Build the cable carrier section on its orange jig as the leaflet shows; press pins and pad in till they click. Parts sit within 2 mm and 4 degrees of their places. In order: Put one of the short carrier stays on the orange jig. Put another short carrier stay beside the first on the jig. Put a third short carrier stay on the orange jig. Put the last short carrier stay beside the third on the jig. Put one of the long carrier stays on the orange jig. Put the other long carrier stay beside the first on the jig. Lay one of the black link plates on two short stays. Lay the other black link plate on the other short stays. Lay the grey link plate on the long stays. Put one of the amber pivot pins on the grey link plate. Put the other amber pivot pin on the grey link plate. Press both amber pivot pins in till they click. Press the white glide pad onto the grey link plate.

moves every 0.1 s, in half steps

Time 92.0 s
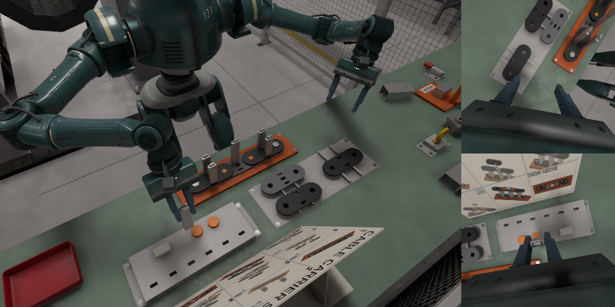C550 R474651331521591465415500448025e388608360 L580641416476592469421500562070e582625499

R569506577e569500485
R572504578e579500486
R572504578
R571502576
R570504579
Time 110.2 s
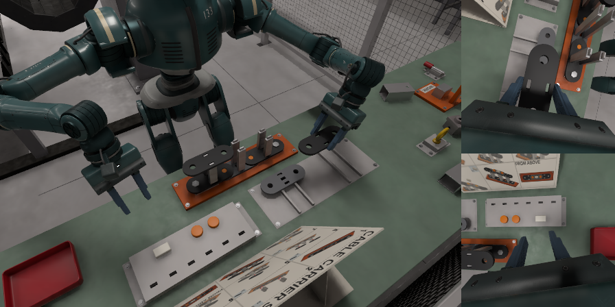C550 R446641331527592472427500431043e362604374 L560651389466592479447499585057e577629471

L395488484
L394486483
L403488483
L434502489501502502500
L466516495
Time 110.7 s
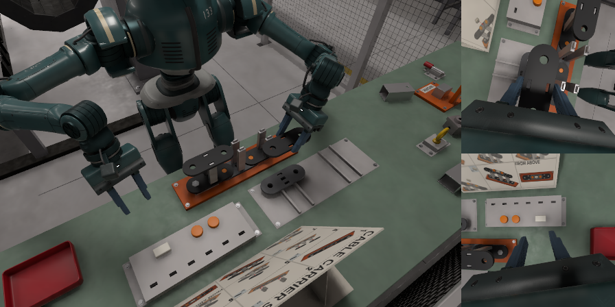C550 R446641331527592472427500431043e362604374 L537649386466592480447499585057e572632463

L486518498
L493510499
hold
hold
L500500500
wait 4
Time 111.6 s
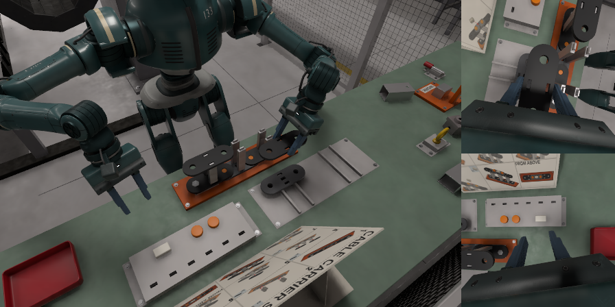C550 R446641331527592472427500431043e362604374 L534652386465591480447499585057e572633463

L488500520
L475502540
L466502556e505520536
L459502564
L462502558
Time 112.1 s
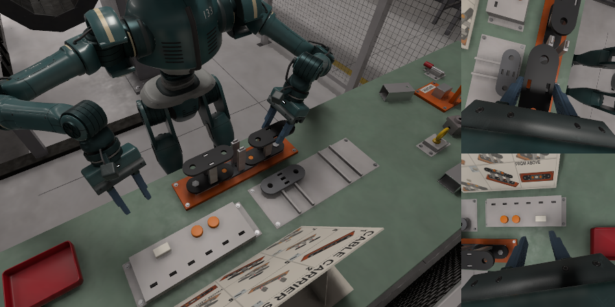C550 R446641331527592472427500431043e362604374 L526653399465591479447499585057e573637470

L473502543500500500500
L485512523
L495522507
L500522500
L502514499
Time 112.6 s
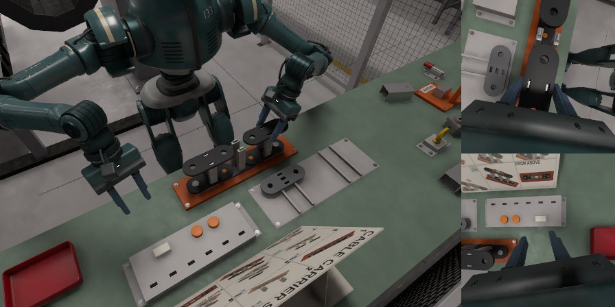C550 R446641331527592472427500431043e362604374 L524657403465591479447499585057e573639475

L500512500
L500512500
hold
L500502500
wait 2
L500500500500500500514
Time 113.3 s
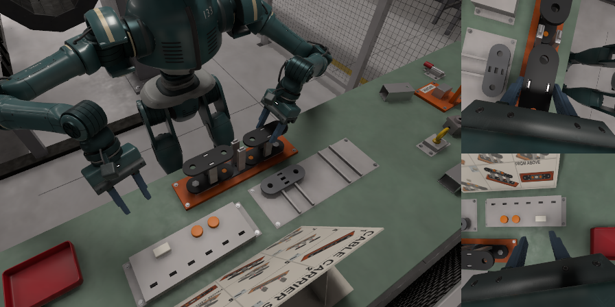C550 R446641331527592472427500431043e362604374 L524658403465591479447499585057e573640476

hold
hold
hold
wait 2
L501480502
L503456501
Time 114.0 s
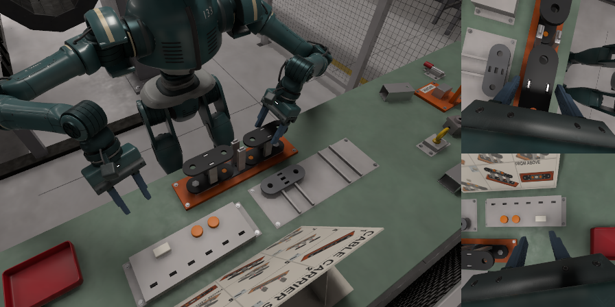C550 R446641331527592472427500431043e362604374 L524657403465591479447499585071e573639476

L504432500
L510422493e518448473
L522450468e511454469
L536492443e499476467
L540528430501502497500e488498468
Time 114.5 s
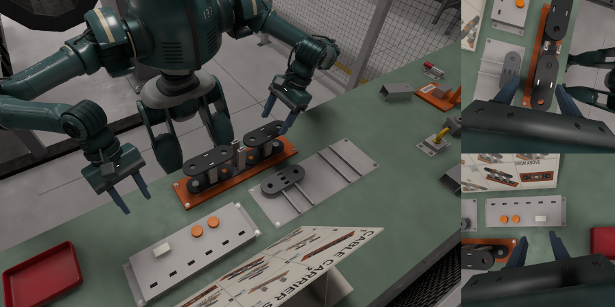C550 R446641331527592472427500431043e362605374 L529644397465592480447499585071e576630468

L540550430
L536562434
L534570440
L525578453
L517584468
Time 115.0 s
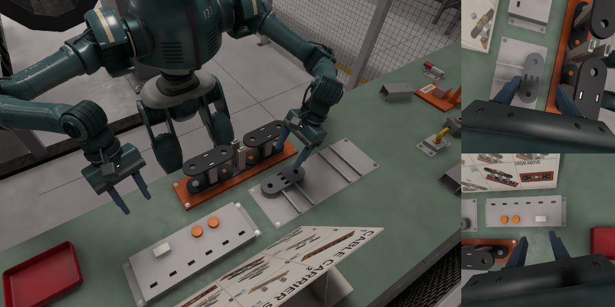C550 R446641331527592472427500431043e362604374 L537658381466592480448499585071e571633461

L508566485
L504542495499498498500
L500524500
L500516500499500498500
hold
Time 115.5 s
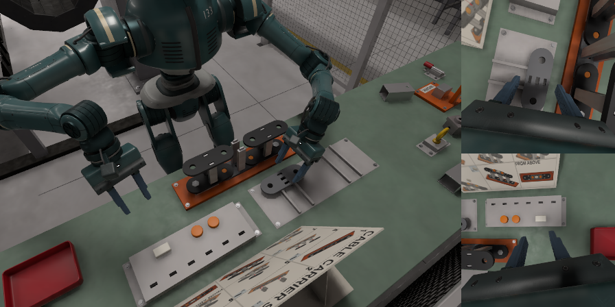C550 R446641331527592472427500431043e362604374 L539671377467592480448500585071e569637462

hold
hold
hold
hold
L495522498
L488542495501500502500
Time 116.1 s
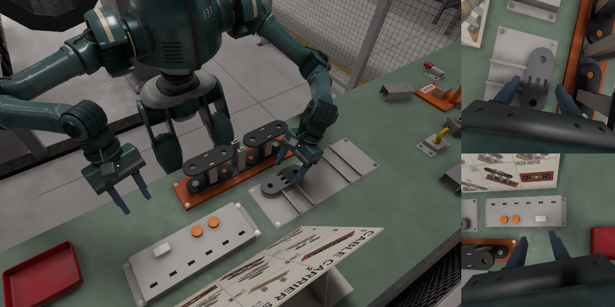C550 R446641331527592472427500431043e362604374 L538675377467592480448500585071e569638462

L490546494
L496536497
L500522500500498500500
hold
hold
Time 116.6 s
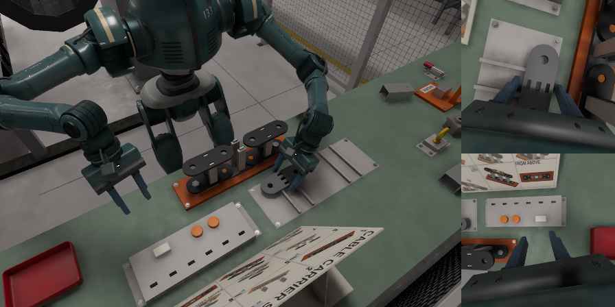C550 R446641331527592472427500431043e362604374 L537681377466592480447499585071e567641462

L500500500500500500474
hold
hold
hold
hold
hold
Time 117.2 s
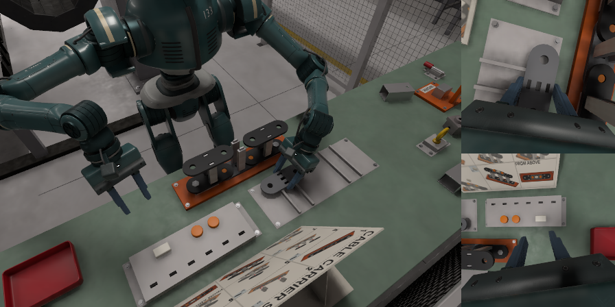C550 R446641331527592472427500431043e362604374 L537681377466592480447499585057e567641462

L500486500
L500468500
L500444500
L500424500
L495406498
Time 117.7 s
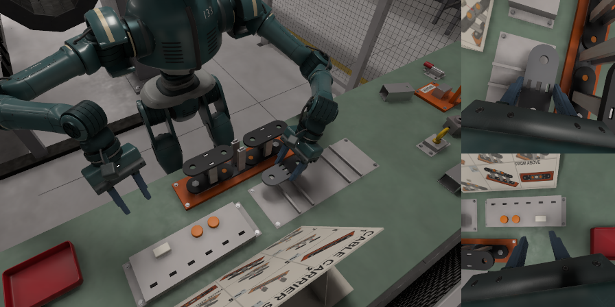C550 R446641331527592472427500431043e362604374 L537668377467592480447499585057e569636460

L484402495
L457412491
L432428486e481480454
L415448483
L412466482
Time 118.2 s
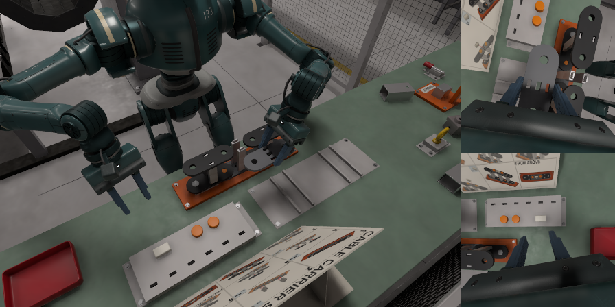C550 R446641331527592472427500431043e362605374 L523649374467592480447499585057e566629450

L437490487
L467510492497502499500
L485514497
L490510498
hold
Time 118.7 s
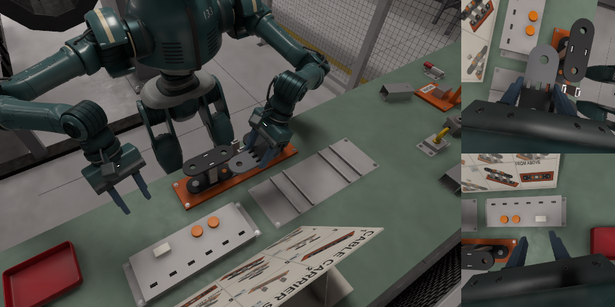C550 R446641331527592472427500431043e362605374 L513649372467592479448500585057e562629446

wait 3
L500502500
hold
L500500500
hold
hold
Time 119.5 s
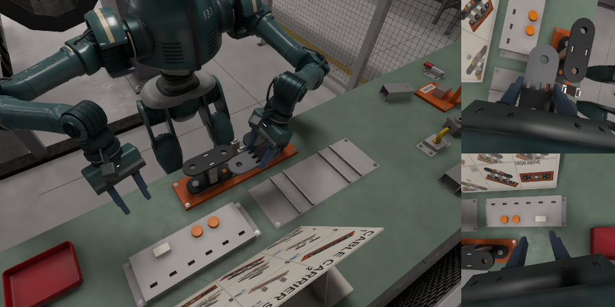C550 R446641331527592472427500431043e362605374 L513650372467592480448500585057e562629446

L488500520
L475502542
L465502559
L460502566
L463502560
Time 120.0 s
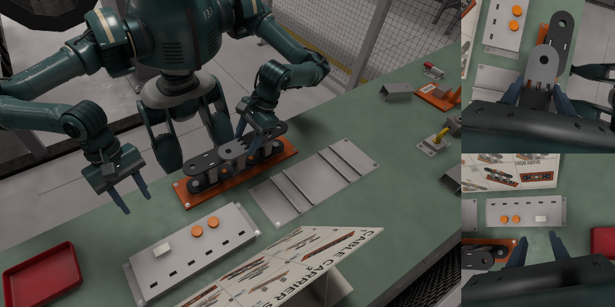C550 R446641331527592472427500431043e362605374 L506650384467592479448501585057e564633451

L473504543
L485514523
L495522507
L500520500
L500516500e494514505
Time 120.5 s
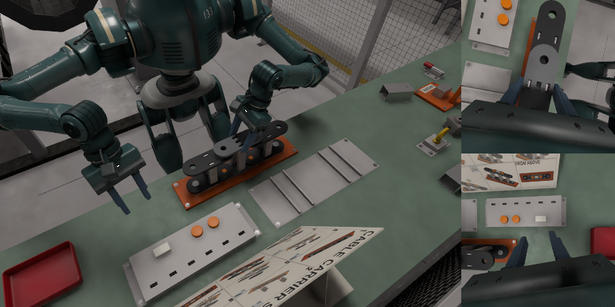C550 R446641331527592472427500431043e362605374 L503654390467592480448500585057e565636454

L500512500
L500510500
L500506500
L500502500
hold
hold
